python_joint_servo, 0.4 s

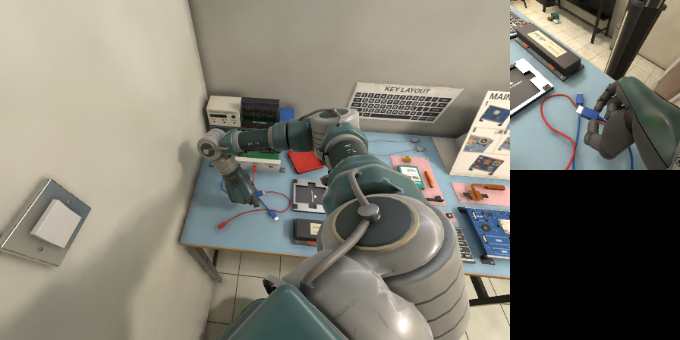R joints 50 49 -77 85 -93 105 71, 366 -293 64, -15 -39 -91, -90 44 -4, 4, tips 18 33 106, 18 60 108, 7 44 67, -10 41 59, -22 40 53. Torso joints 808. Base. Head -42 55. Camera 107 -53 719, 42 -38 -82, -67 -74 0
arm.servo_j([0.864, 0.862, -1.339, 1.477, -1.626, 1.840, 1.235])
arm.gripper.move(0.004)
arm.move_thumb(0.018, 0.033, 0.106)
arm.move_index(0.018, 0.060, 0.108)
arm.move_middle(0.007, 0.044, 0.067)
arm.move_ring(-0.010, 0.041, 0.059)
arm.move_little(-0.022, 0.040, 0.053)
torso.move(0.808)
base.move(0.000, 0.000, 0.000)
head.move(-0.738, 0.960)

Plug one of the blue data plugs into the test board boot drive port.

arm.servo_j([0.993, 0.820, -1.545, 1.489, -1.710, 1.845, 1.025])
arm.gripper.move(0.001)
arm.move_thumb(0.018, 0.034, 0.105)
arm.move_index(0.019, 0.057, 0.106)
arm.move_ring(-0.010, 0.040, 0.059)
arm.move_little(-0.021, 0.040, 0.054)
torso.move(0.809)
